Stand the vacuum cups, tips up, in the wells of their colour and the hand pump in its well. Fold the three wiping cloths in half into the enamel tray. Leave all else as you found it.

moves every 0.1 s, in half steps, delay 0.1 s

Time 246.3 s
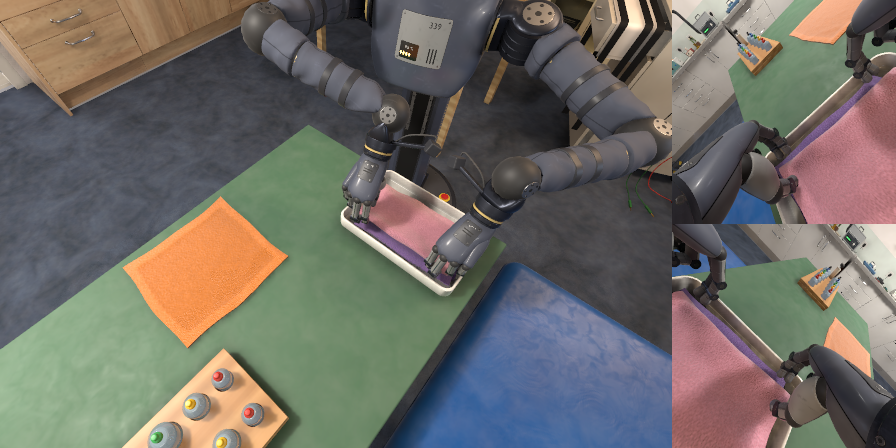C556 R520656364504600507448508415034t515523625i524572625m506571625r490540566l478539559e466587426 L557656331506600505575492566034t515478624i523429625m506429626r490460566l479461559e648613372

R498494498m500503500 L497492496t500503500
R498490498498500502500t500496500i500504500m500504500 L498490498498500502500t500504500i500496500m500496500
R497484496 L498484498
R497478496498500500500t501496500i500504500m500504500e502484502 L499480496498500502500t500504500i500496500m500496500
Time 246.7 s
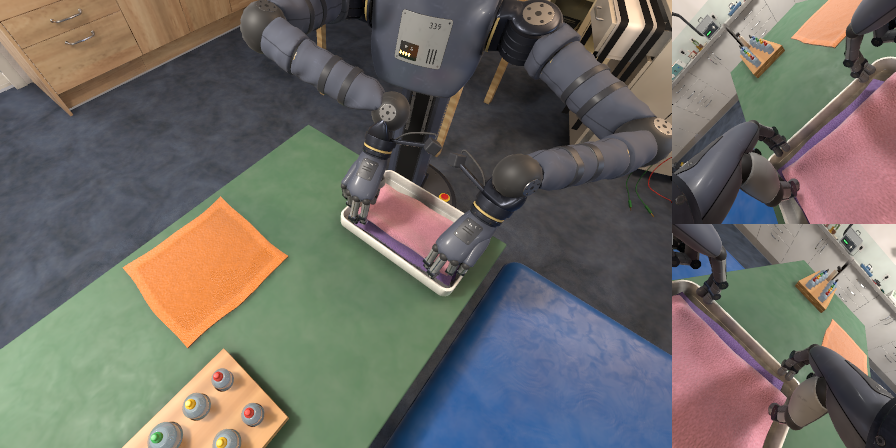C556 R519654363503600506448506415043t514518625i524576625m506576625r490540566l478539559e465586427 L557654331505600504575494566043t515482624i523424625m506424626r490460566l479461559e648613372

R497474496496500501500e501480504 L497476496496500503500
R498472498496500503500t500496500i500503500m500503500 L495472497496500503500t500504500i500497500m500497500e502484498
R496470501496500503500m500502500 L496470499498500502500
R497464505t500498500i500503500m500502500 L497464505499500504500i500498500m500498500
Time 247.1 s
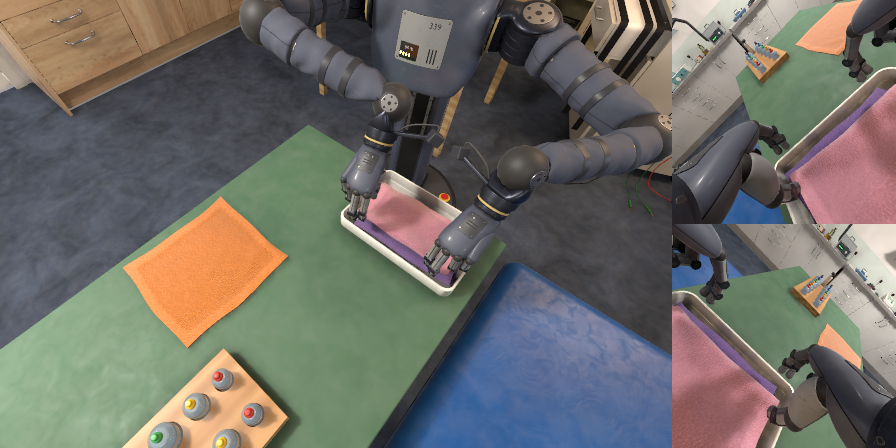C556 R519649362502600503448504415051t515514625i524579625m506580625r490540566l478539559e465582427 L556649330503600502575496566051t515486624i523421625m506420626r490460566l479461559e648610372

R496456509496500503500i500502500 L498454511497500505500i500498500
R496450513494500503500t500498500i500502500m500502500 L496448513496500503500t500502500i500498500m500498500
R496446513 L496448513496500503500
R496454511498500502500i500501500 L496454511i500499500m500498500
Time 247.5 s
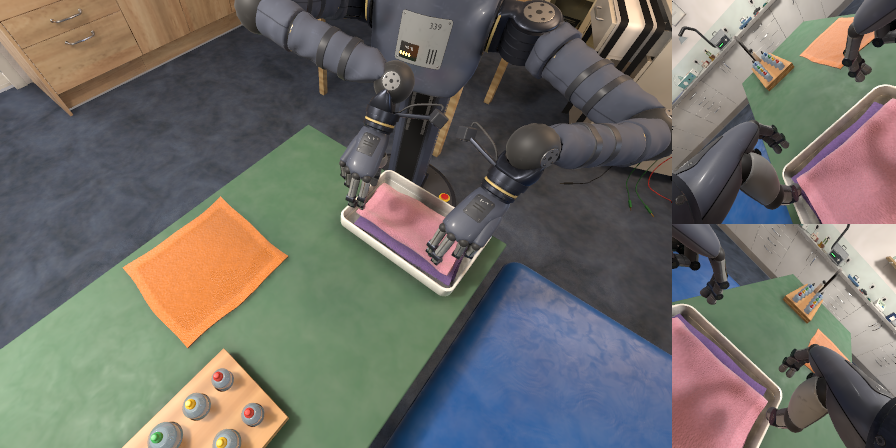C556 R518638364500600500448500414055t515512625i524582625m507582625r490540566l478539559e464578430 L555638332500600500575500566055t515488624i524418625m506418626r490460566l479461559e649607372

R497466507498500502500m500501500e498474511 L497466507498500502500
R499480504 L499480504
hold
hold
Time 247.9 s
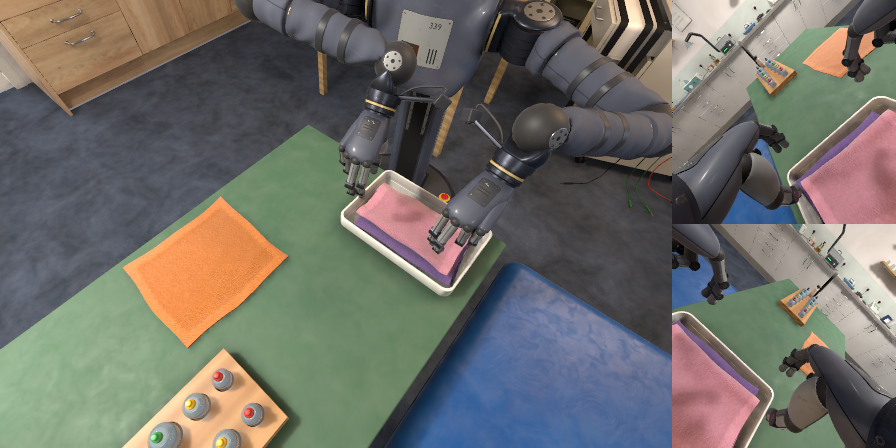C556 R517632366499600499448499414056t515511625i524582625m507583625r490540566l478539559e463573432 L555632333499600499575502566056t514489624i524418625m506417626r490460566l479461559e649605371

hold
R500500500498500500500 B500500499
B502500490
B505500473
R496500499 L496500499 B508500455
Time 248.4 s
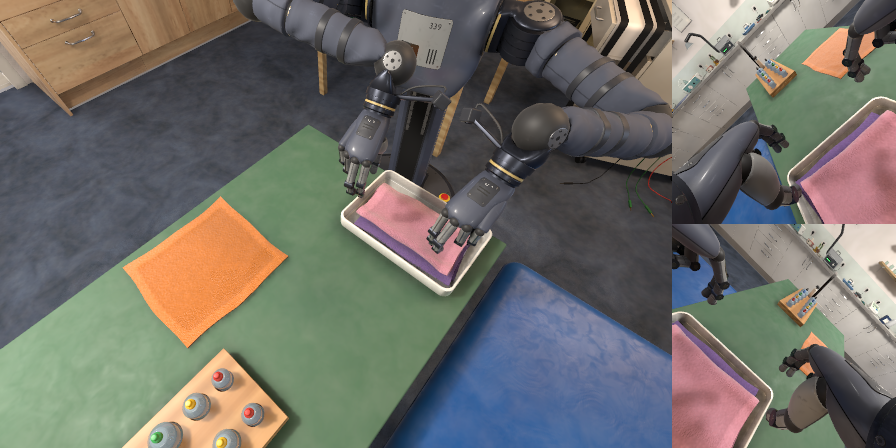C556 R516632366499600498447498415056t515511625i524582625m507583625r490540566l478539559e463573433 L554632333499600499576502565057t514489624i524418625m506417626r490460566l479461559e647605370

R492502499 L492500499 B510499444
L494500501500502500500 B511499442
B510500448
B508500460
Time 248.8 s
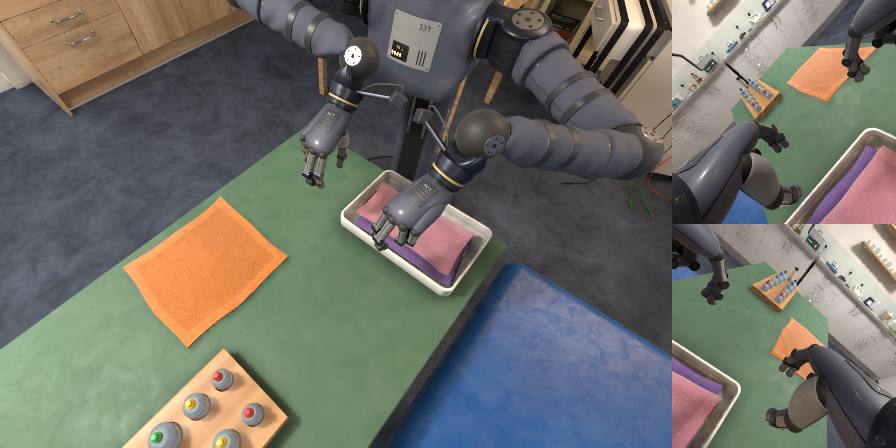C556 R495632372499600498435498424056t515511625i524582625m507583625r490540566l478539559e453573447 L527632334498600499586502552057t514489624i524418625m506417626r490460566l479461559e626605355

B505500476
R504498499
L504498499500498500500
hold
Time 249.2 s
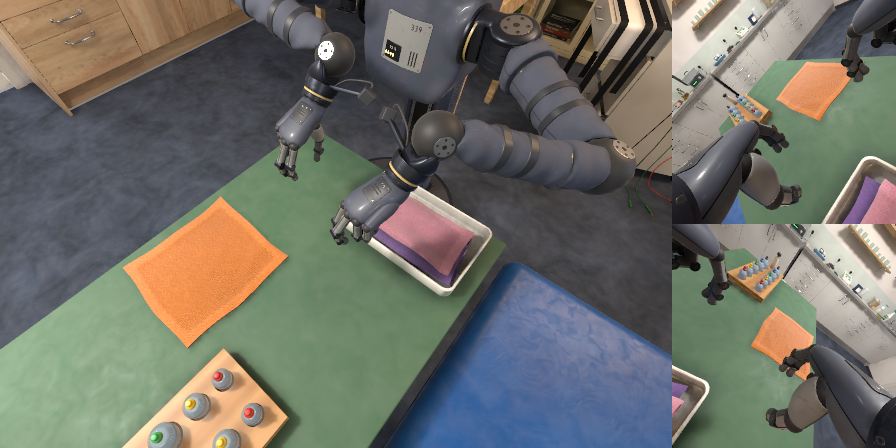C556 R485632376499600498429498430056t515511625i524582625m507583625r490540566l478539559e449573454 L513632335499600499590502544057t514489624i524418625m506417626r490460566l479461559e614605349

hold
hold
R485502497 L487502496500498500500
R472504491500498500500 L474504493
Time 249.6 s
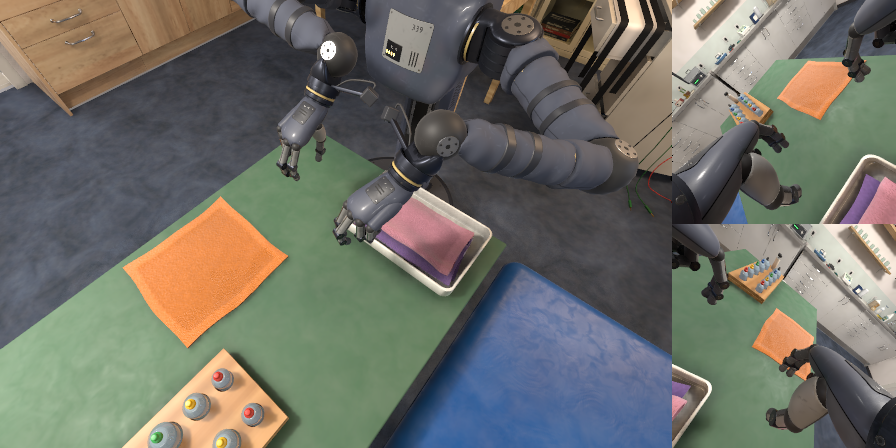C556 R486632376499600498429498430056t515511625i524582625m507583625r490540566l478539559e450573454 L514632335498600499589502546057t514489624i524418625m506417626r490460566l479461559e614605349

R454506484500496500500 L459506489500496500500
R441508480500494500500 L449508487500496500500
R431510478500494500500 L440508485500494500500
R427510477500494500500e481514520 L434510484500494500500
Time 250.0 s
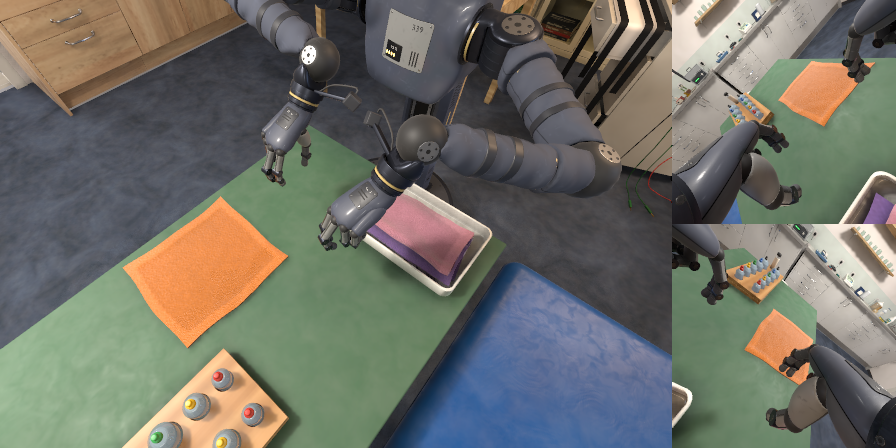C556 R476633373499600499431498428056t515511625i524582625m507583625r490540566l478539559e446575456 L506633333498600500588501548057t514489624i524418625m506417626r490460566l479461559e606606348

R424510475500494500500e483516517 L432510482498494500500
R422510474498494500500e484518515 L432510482498492500500
R422510474498494500500e488520510 L432510482498492500500
R422510476500494500500e490518510 L432510482500494500500
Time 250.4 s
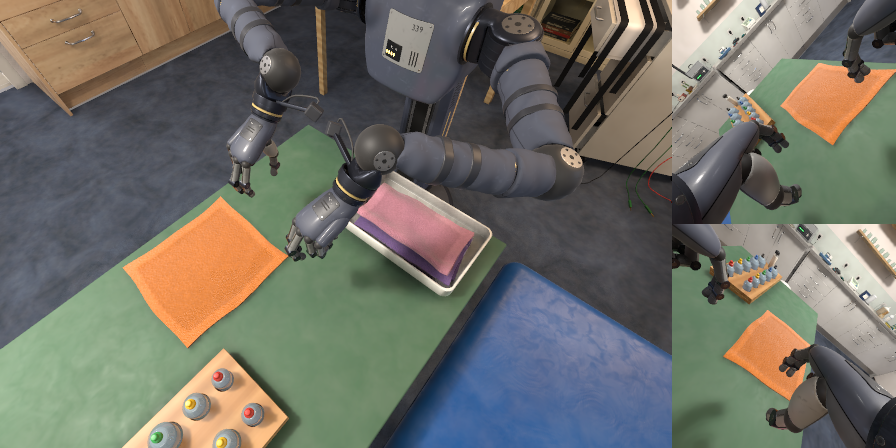C556 R460636367499600499435498424056t515511625i524582625m507583625r490540566l478539559e442579460 L491636329499600500585501552057t514489624i524418625m506417626r490460566l479461559e591607347

R424510475500492500500e494518501 L432510482500494500500
R424510473498492500500e496518499 L432510482498494500500
R424510473498494500500 L432510482498492502500
R422508474500494500500 L432508482498492502500
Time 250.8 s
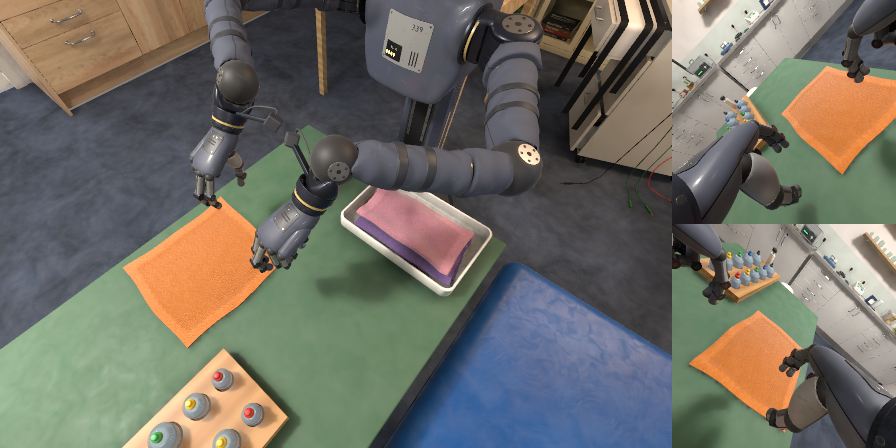C556 R442638361499600499439499421056t515511625i524582625m507583625r490540566l478539559e441583461 L476638325499600500583501556057t514489624i524418625m506417626r490460566l479461559e574606350

R424510475500494500500 L432510482498494500500
R426510475498494500500 L432510482500494500500
R429510477498494500500 L436510483500494500500
R435510477500494502500 L442508484498494502500
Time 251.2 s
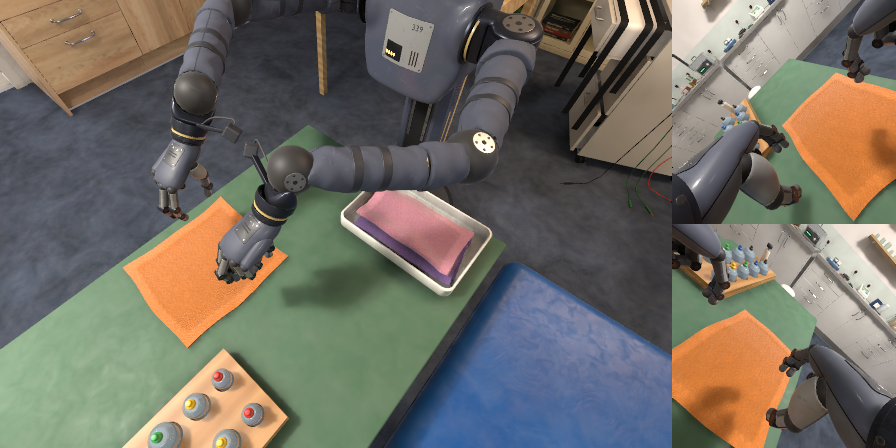C556 R425640356500600499443499418056t515511625i524582625m507583625r490540566l478539559e442589457 L460640321499600500580501561057t514489624i524418625m506417626r490460566l479461559e557605356

R450514483500496502500 L455514488498494502500
R465520488 L470520491
R478524492498498500500 L480524493498498500500
R489526496 L489526496
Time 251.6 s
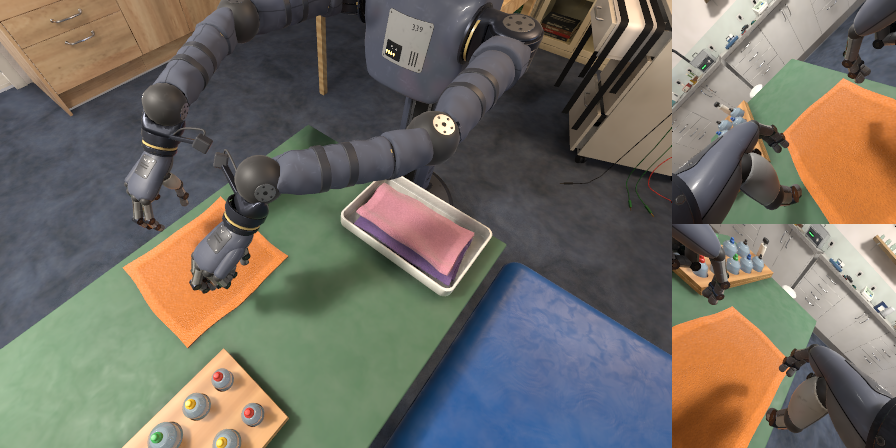C556 R414644352500600499445499416056t515511625i524582625m507583625r490540566l478539559e447594451 L450644318499600500577501563057t514489624i524418625m506417626r490460566l479461559e543603365

R496528499 L496530499
R500528500 L500530500
R502526500 L500526502
R500522500 L500520500
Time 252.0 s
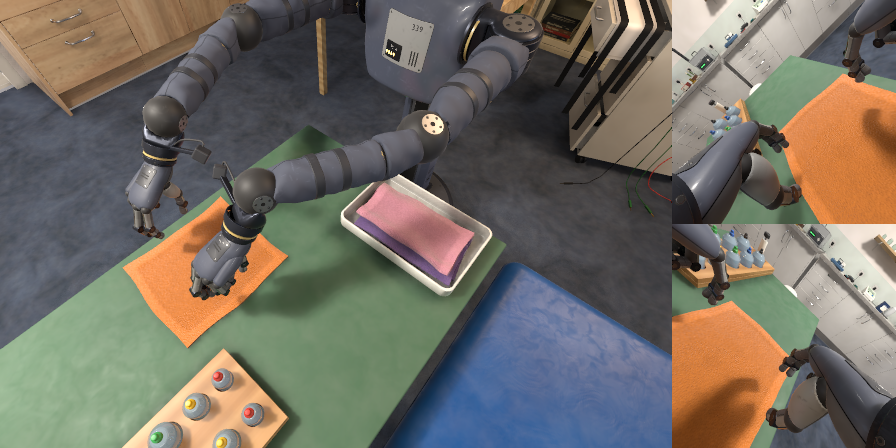C556 R412650351500600498446498416056t515511625i524582625m507583625r490540566l478539559e447598450 L448650318499600499577502564057t514489624i524418625m506417626r490460566l479461559e541606367

R498512500 L500512500
hold
hold
hold
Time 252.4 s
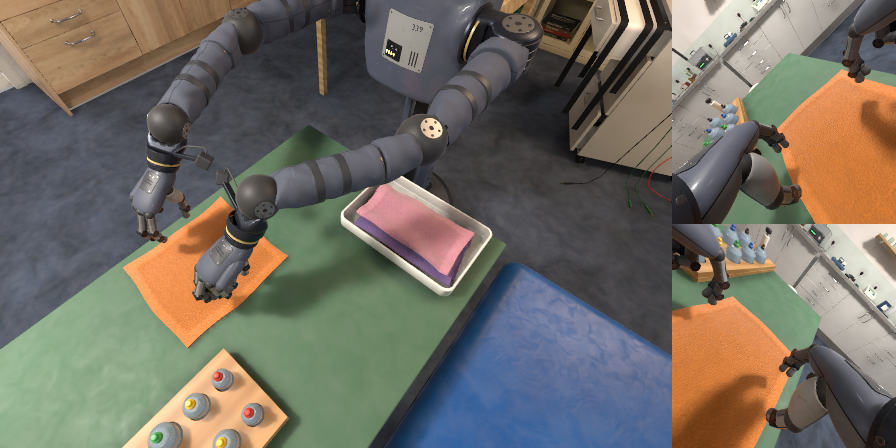C556 R412653351500600498446498416056t515511625i524582625m507583625r490540566l478539559e448600450 L448653318499600499577502564057t514489624i524418625m506417626r490460566l479461559e541607367

hold
R500508500 L500506500
R500516498 L500516498
R500524498 L497524496
R500528498500502500500 L497528494500502500500
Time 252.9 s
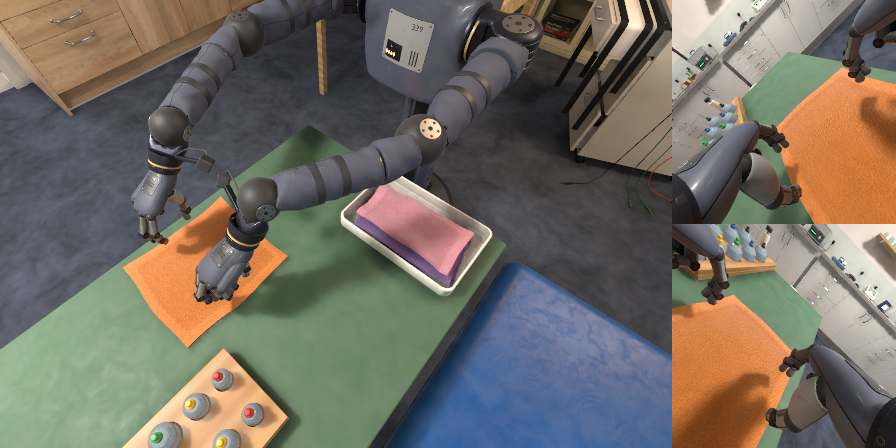C556 R412655351500600498446498416056t515511625i524582625m507583625r490540566l478539559e448601449 L448655318499600499577502564057t514489624i524418625m506417626r490460566l479461559e541608368

R497530496e510508488 L497530496
R499528496e510506488 L497528496
R500520498e506512497 L497520496
R500514500e503508495 L498514498
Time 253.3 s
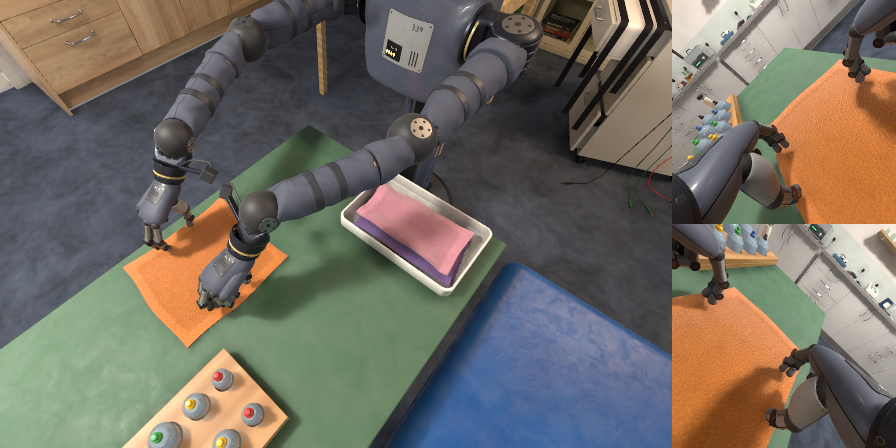C556 R412662350500600498445498416056t515511625i524582625m507583625r490540566l478539559e450603447 L448662316499600499577501563057t514489624i524418625m506417626r490460566l479461559e538610371

R500512500e504508499 L500512500
R500510500 L502510500
R500512500 L502512500
R500510500 L500510500
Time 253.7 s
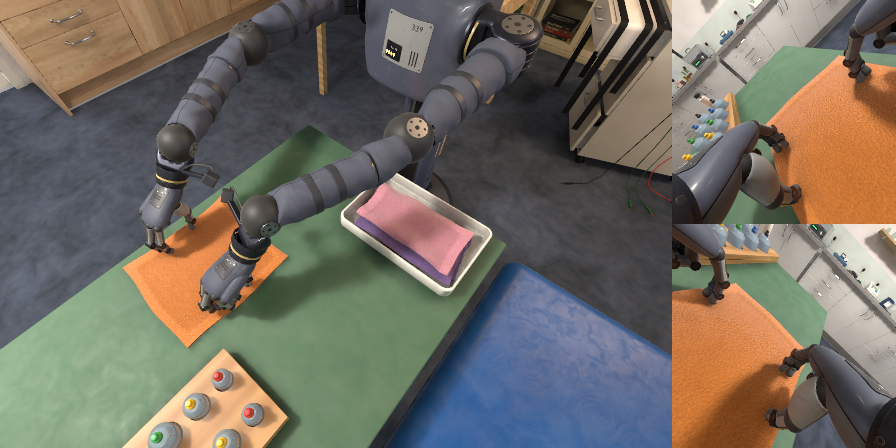C556 R411664350500600498445498416056t515511625i524582625m507583625r490540566l478539559e450605447 L448664316499600499577502563057t515489624i524418625m506417626r490460566l479461559e536610372

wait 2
Rt500499500 Lt501501500
Rt500503500i500498500m500498500 Lt501496500i500502500m500502499
Rt501509499i500495500m500496499r500500498l501500498 Lt501491500i500504500m500505499r500500498l500500499
Rt501515499i499493500m500493499r500500497 Lt501485499i500507500m500507499r500500497l500500497
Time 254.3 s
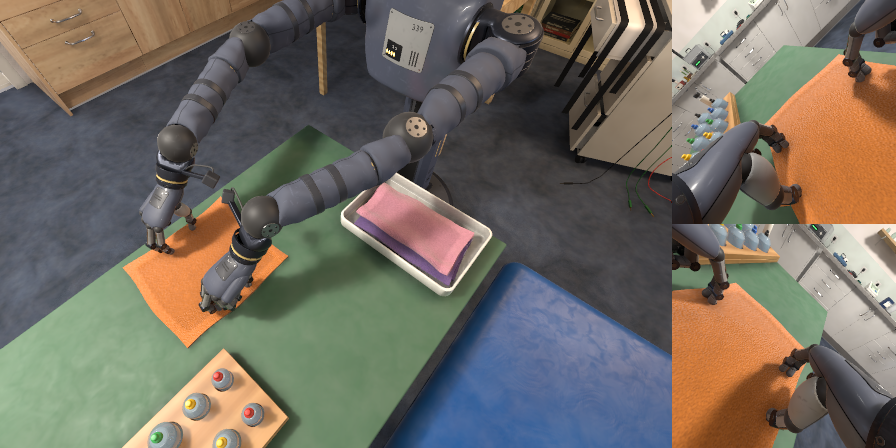C556 R411665350499600498445498416056t515511624i524582625m507583625r490540566l478539559e451606447 L448665316499600499577502563056t515489624i524418625m506417625r490460566l479461559e536611373

Rt501516498i499493500m500493499r500500497l501500497 Lt501484498i500507499m500507499r500500497l501500497
Rt501515498i499493499m500493499r500500497 Lt501486498i500507499m500507499r500500497
Rt501509499m500495500r500500497l501500497 Lt500493499r500500497l501499497
Rt500504500i500497500m500497500r500500498l500500499 Lt500498500i500503500r500500498l500500499
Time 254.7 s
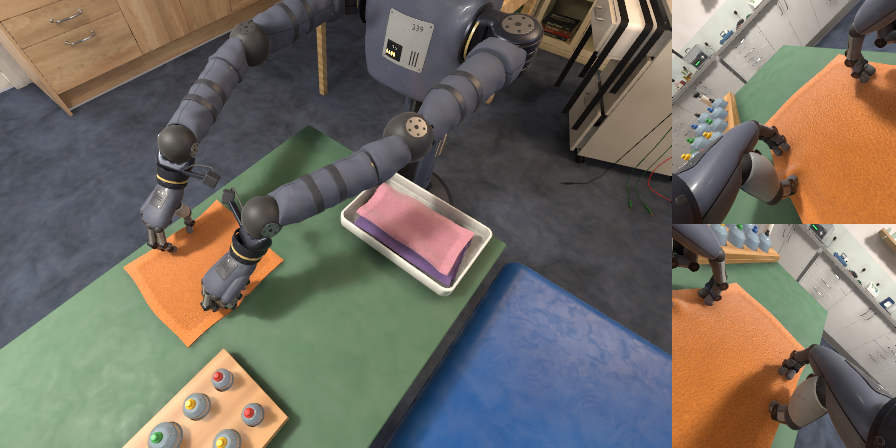C556 R412665350500600498445498416038t515523623i523575625m507575624r490540562l479539556e451606447 L448665317499600499577502563035t516475623i524425625m506425624r490460563l479461557e536611373

Rt500498501i501500501m500501501r500500501l500500501 Lt500503501i500499501m500499501r500500501l500500501
Rt500493501i501503501m500503501r500501504 Lt500508501i500496501m500496501l500501502
Rt500492501i501504500m500504501r500500504l500500502 Lt499510501m500496501r500500502
Rt499491501m500504501r500501503l500500502 Lt499511501i500496500m500496501r500500502l500500502
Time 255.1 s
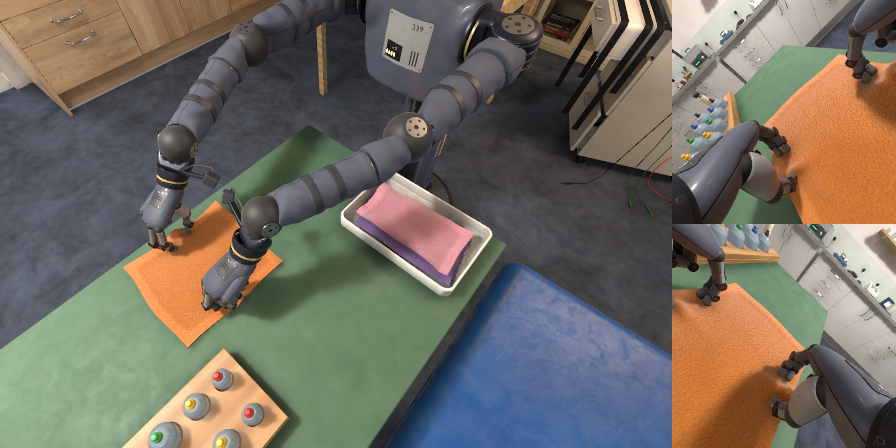C556 R412665350500600498445498416034t515525624i523573625m507574625r490540562l479539556e451606447 L448665317499600499577502563033t516475623i524427625m506426624r490460562l479461556e536611373

Rt499490501i500504500m500504501r500500502 Lt500510501i500496500m500497501r500500502l500500502
Rt499490501l500500502 Lr500500502
Rt499490500i500503500 Lt500507501m500498501l500500502
Rt499493500i500500501m500501500 Lt500498500i500501500m500501500
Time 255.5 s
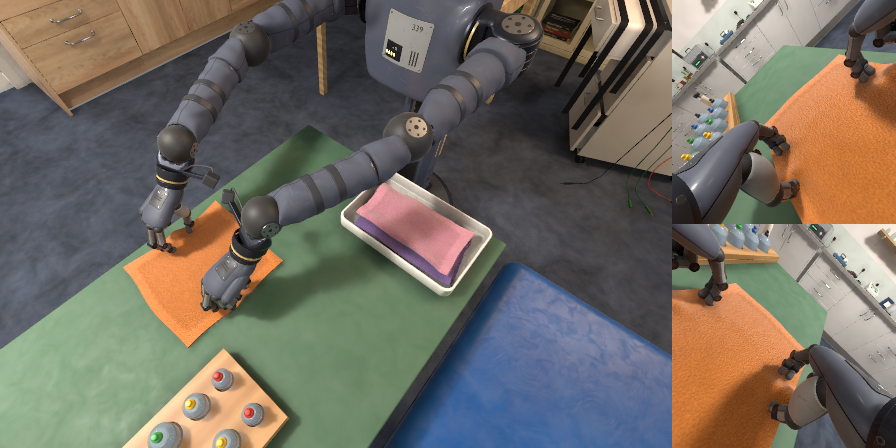C556 R412665350499600498445498416042t515520624i524577625m507576625r490540566l479539559e451606447 L448665316499600499577502563044t515482624i523423625m506423625r491460565l479461558e536611373

Ri500499500m499500500 Lt501491499i500504500m500504499r499499499l500499499
Rt500503500m500498500 Lt501485497i500507499m500506498r500500497l501500497
Rt501510499i500496499m500496499r500500498l500501498 Lt501485497m500507498r500500497l501500497
Rt501516498i500494499m500493498r500500497l501500497 Lt501490499i500505500r500500497l501499497
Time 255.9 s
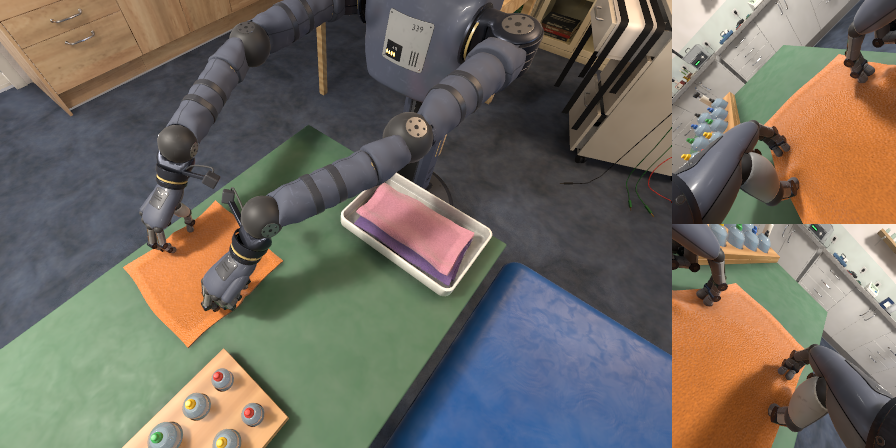C556 R412665350499600498445498416044t514517624i524577625m506576625r490540566l479539559e451606447 L448665317499600499577502563036t515477624i523426625m506426624r490460564l479461558e536611373

Rl501500497 Lt500498500i500502500m500502500r500500497l501499497
Rt501513498i499495500m500494499r500500497l501501498 Lt500502501m500500501l500500498
Ri499495500m500496500r500500497l500500498 Lt499504501m500499501r499500500l501500500
Rt501506499m500496500l500500498 Lt499506501m500499501r500500503l500500503
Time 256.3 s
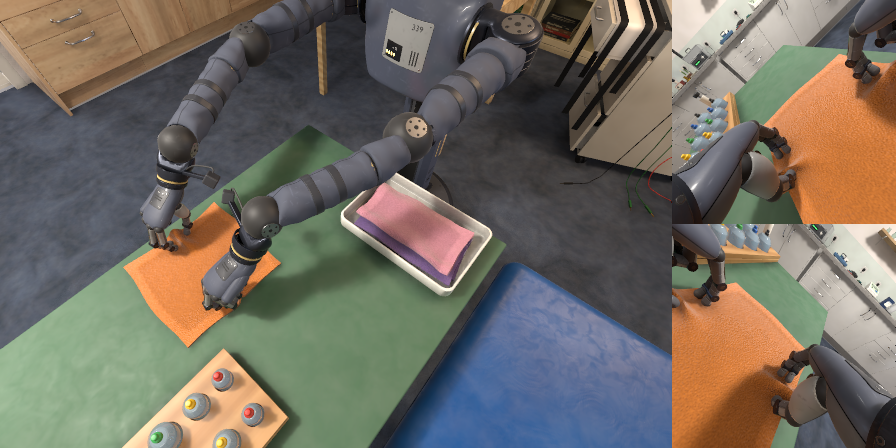C556 R412665350500600498445498416026t515530623i523572625m506570623r491540563l479539556e451606447 L448665317499600499577502563025t516469623i524429625m506430624r490460560l479460555e536611373

Rt500503500r499500497l500500498 Lt499508502i500500501r500500504l500500504
Ri500496499m500498500l500501498 Lt499505502i500502501m500501501r500500505l500501504
Rt500501500r500501497l500501498 L500504500t500499500i500500501r500500503
Rt500499501i500497500m500499501r500501498 Lt500491498i500504499m500504499r500499499l500500499
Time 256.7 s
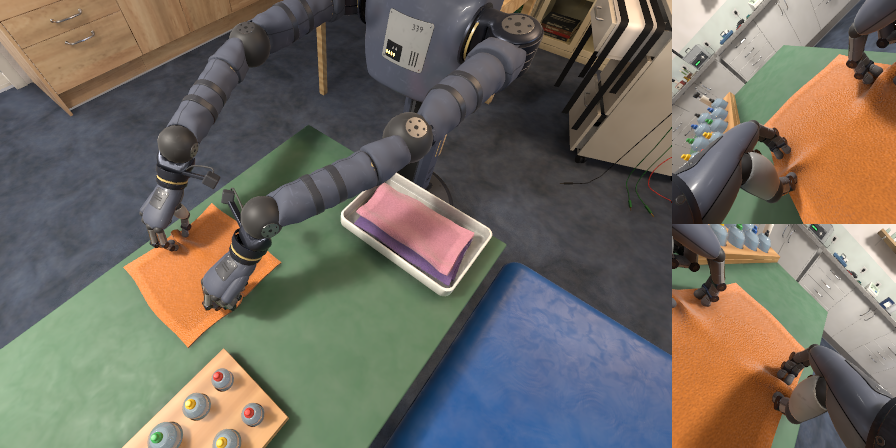C556 R412665350499600498445498416019t516534623i523570625m506566624r490540559l479540553e451606447 L448665316499600499577502563028t515473624i523429625m506430625r490460564l479461558e536611373

Rt500498501m500500501r500502499 Lt501489498i500505499m500505499r500500497l501500497
Rt500499500m500499500r500501501l500500501
Rt500502500i500496500m500498500 Lt501491498i499506499m500505499r500500497l501500497
Rm500497500 Lt500493498i499506499m500505499r500500497
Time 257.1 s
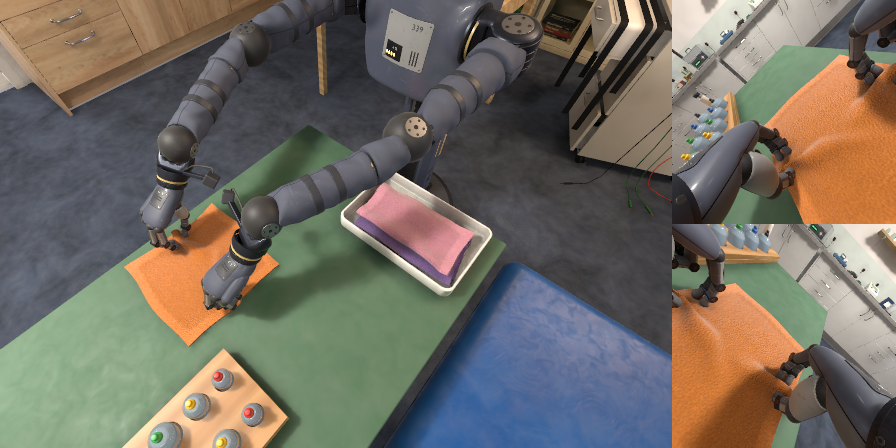C556 R412665350499600498445498416018t516534623i523568625m506565624r490542558l479541552e451606447 L448665316498600499577502563017t516465622i524432625m506434624r490460563l479461557e536611373

Rt500507498i500494499m500495499r500501499l500501499 Lt500494498i499506499r500500497l500500498
Rt500510497i499492498m500494498r499501498 Lt500495499i500505499m500504499r500500497l500500498
Rl500501498 Li500505499l500499498
Lt500495499m500504499r500499498l500499498
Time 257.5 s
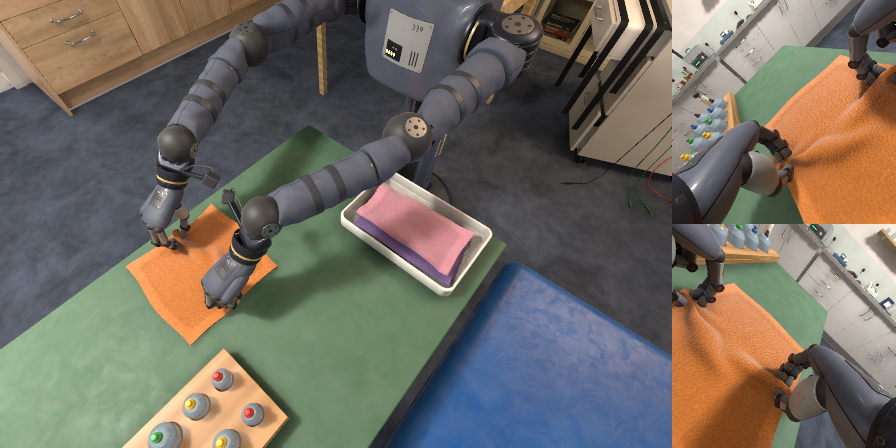C556 R412665350499600498445498416010t516538622i524565625m506561624r490543558l478541552e451606447 L448665316498600499578502563009t516460622i523435625m506437624r491460559l479461554e536611373

Rt500504499i500495499m500498500r500500499 Lt500494498i499505499
Rm500498500 Li499505499m499504499r499499499l500499499
Rt500504499m500497500 Li499505499m499504499r499499499l500499499
Rt500505499i499495499r500501499
Ri499494499m500497499 Lm500504499r500499499l500499499
Rm499496499 Lt500493498i500505499r500499499
Rt500506498i499494498 Lm500504499r500498499
Ri499493498m500495499
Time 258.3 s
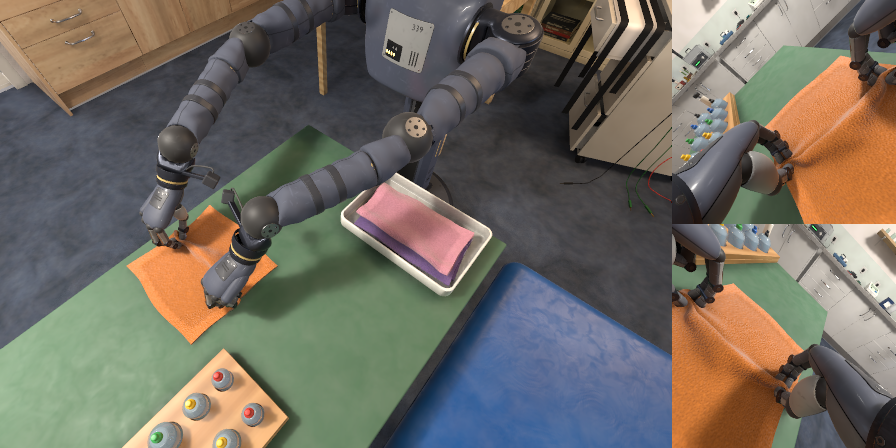C556 R412665350499600498445498416004t516541622i523562625m506558624r490543556l478542551e451606447 L447665316498600499578502563007t516460622i523438625m506439624r490458556l478458551e536611373

L500502500i499505499m500505499
R500498502 L500496500
R500492502t500507498 L502490500t500492497m500505498
R500486502 L502486500i500505498m500505498
R500480500 L502482500
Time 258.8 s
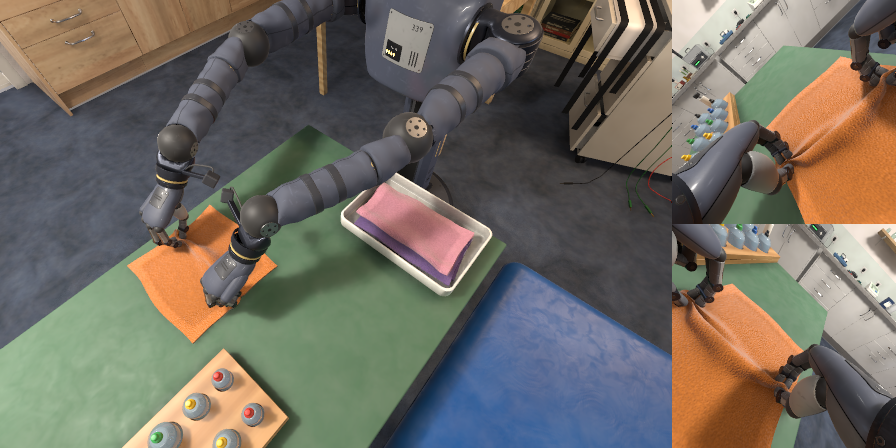C556 R412664350500600498445498416003t516541622i523560625m507558624r490543556l478542551e450605447 L448664317499600499577502563006t516460622i523439625m506441624r490457556l478458551e536611372

R500480500i499494499m499495498 L502480500
R500482500 L500480500
R500480502t500508497 L500480500
R500478502m500495498 L500478502
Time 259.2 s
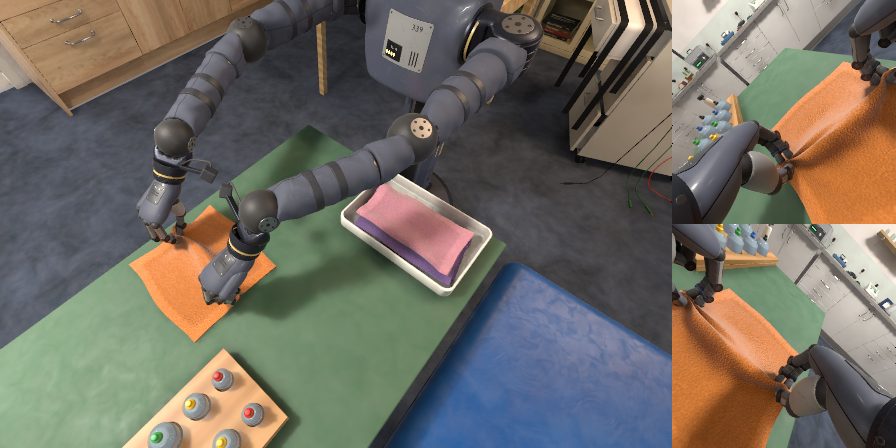C556 R412660350500600498445498416002t516541623i523559625m506557624r490543556l478542551e450603448 L448660317499600499577502563005t516460622i524439624m506441624r490457556l478458551e537609371

R500472502 L502474502
R500466502t500509497i500494498 L504468501
R503464504 L505464503
R505464503i499494498 L505462503e510478486
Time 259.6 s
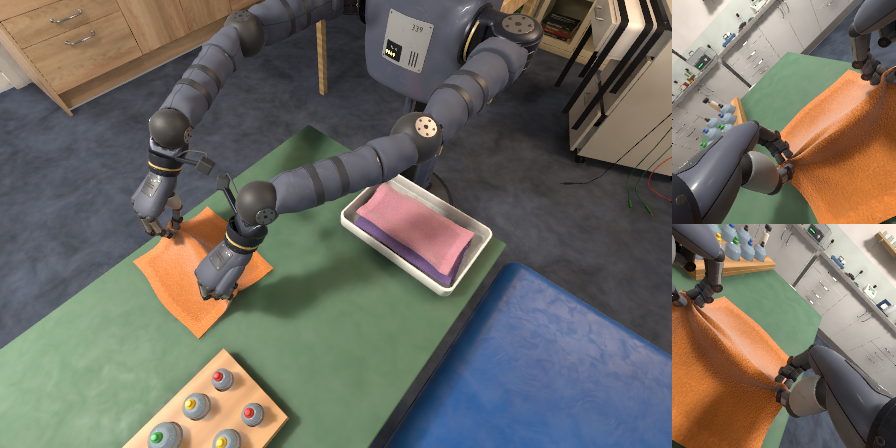C556 R412654351500600498445498416002t516541623i523559625m506557624r490543556l478542551e448600449 L448654317499600499577502563005t516460622i524439624m506441624r490457556l478458551e539607369

R502462502 L503462504
R502464502500498500500m500494498 L505462503500498500500
R503464504 L505462503
R503462504 L502464502
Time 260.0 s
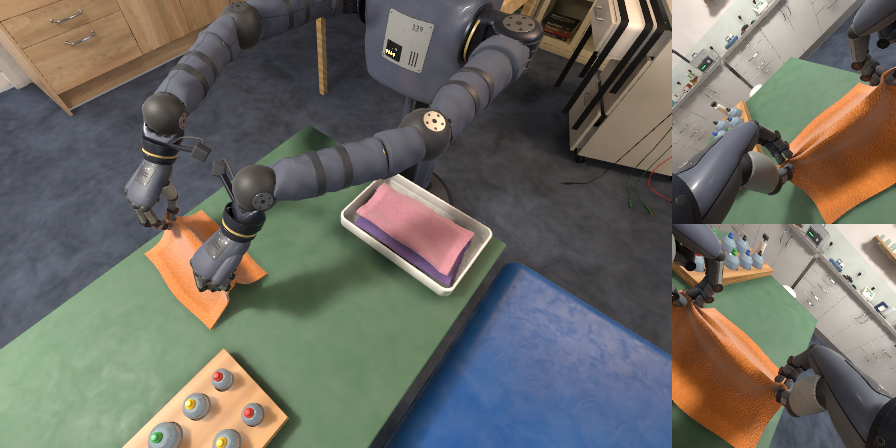C556 R413646351499600498446498416002t516541623i523559625m506557625r490543556l478542551e447596450 L449646318499600499577502564005t516460622i524439624m506441624r490457556l478458551e541603366

R503462504e499474504 L502464502
R502462502 L505462503
R502464502 L505462503
R504464501 L505464503
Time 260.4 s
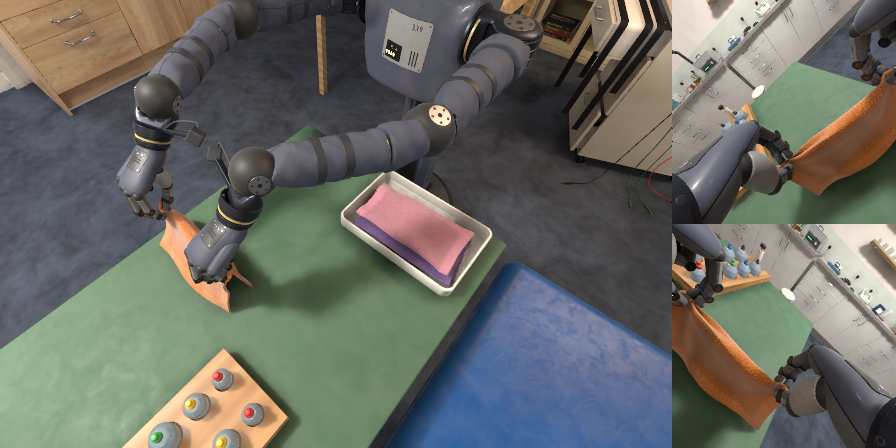C556 R413638352499600498446498416002t516541623i523559625m507557625r490543556l478542551e447591451 L449638318499600499577502564005t516460622i524439624m506441624r490457556l478458551e542600365

R507464503 L509464502
R513466502500498500500 L514466501500498500500
R527470501 L527470501
R538476499 L539476501
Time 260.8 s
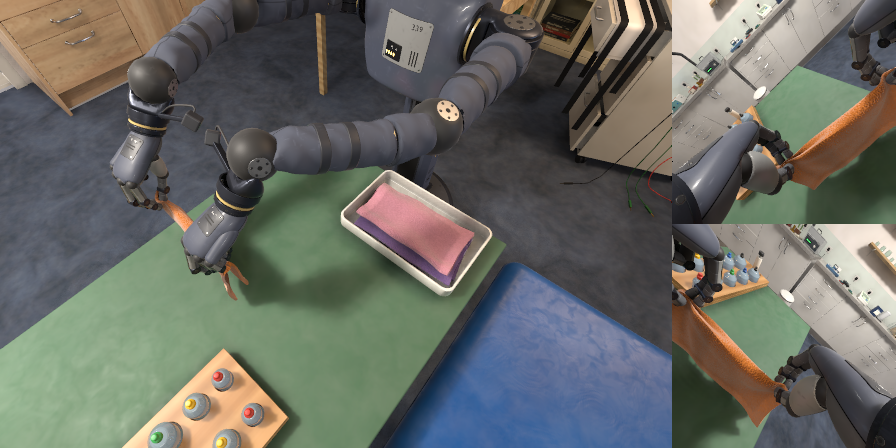C556 R415630352499600498446498416002t516541623i523559625m507557625r490543556l478542551e447588451 L451630319499600499577502564005t516460622i524439624m506441624r490457556l478458551e544596364

R547486499 L548486497
R553494498 L554494496
R555498498e500482502 L557498498e563506468
R556496496502498500500 L557498498i499505499
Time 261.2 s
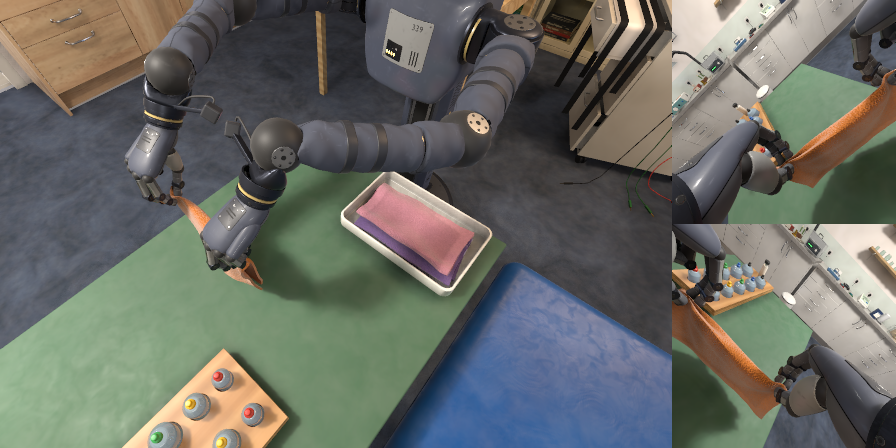C556 R425627352499600498447498416002t516541623i523559625m507557625r490543556l478542551e446585453 L461627318498600498576502565005t516460622i524439624m506441624r490457556l478458551e556598356

R556496496 L558498497
R557498498 L558498497
R555498498 L557498498
R555496498500498500500 L557496498t500491497
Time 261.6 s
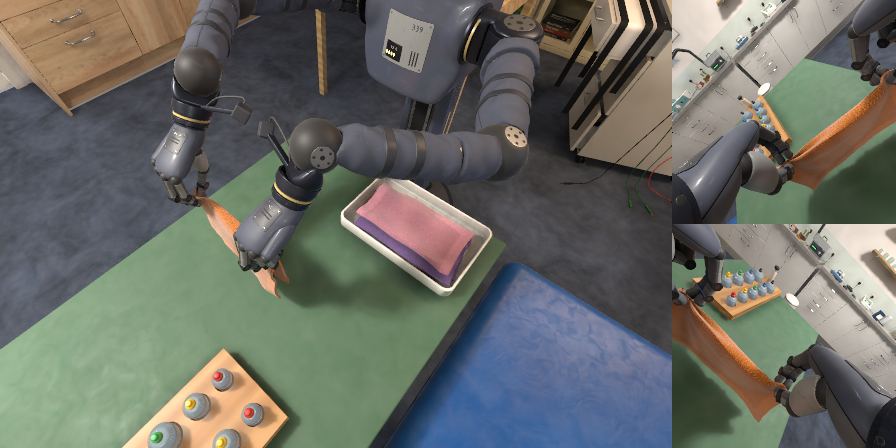C556 R437626351499600499447499415002t516541623i523559625m507557625r490543556l478542551e447581453 L474626318498600498576502565005t516460622i524439625m506441624r490457556l478458551e570600351

R557496498 L557496498
R556496496 L556498496
R556498496e513486492 L556498496
R555498498 L556498496
